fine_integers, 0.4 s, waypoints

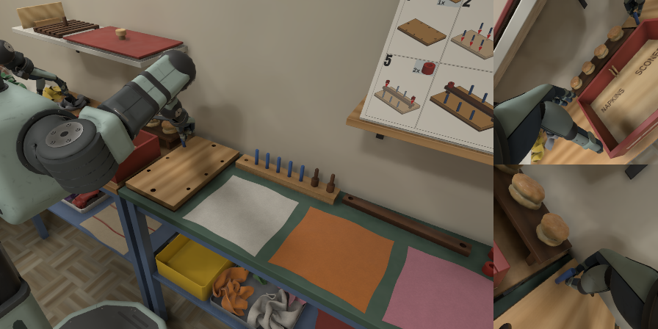R 587 52 66, 2 6 -100, 97 25 4, 0, tips 12 35 104, 14 47 105, 5 36 60, -8 34 53. L 361 423 208, 0 0 -100, -100 0 0, 81, tips 13 10 103, 18 -89 104, 3 -89 105, -11 -90 102. Base. Camera -165 -699 694, 69 44 -58, 55 -84 2
58732,5227,6590,-19043,-24684,-994,0,1172,3542,10399,1351,4736,10511,506,3621,6014,-822,3375,5308,36080,42296,20805,22191,-22200,3,8060,1260,1028,10332,1776,-8898,10428,335,-8947,10526,-1057,-9014,10208,0,0,0

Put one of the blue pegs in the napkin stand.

58725,5190,5887,-19041,-24684,-990,3,1365,4413,10058,1485,3871,10213,487,3645,5911,-828,3376,5190,36086,42301,20792,22190,-22198,-12,8060,1259,1027,10332,1776,-8897,10428,335,-8946,10526,-1057,-9014,10208,-2,2,0
